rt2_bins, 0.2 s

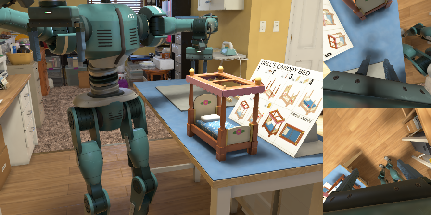R 455 -346 361, 0 0 -100, -72 -70 0, 110. L 281 299 204, 0 0 -100, -77 -64 0, 38. Base. Camera 1218 -577 462, -77 56 -30, 59 81 -1

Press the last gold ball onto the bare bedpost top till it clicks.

0 128 128 128 128 128 128 0 120 164 122 129 127 144 167 128 128 128
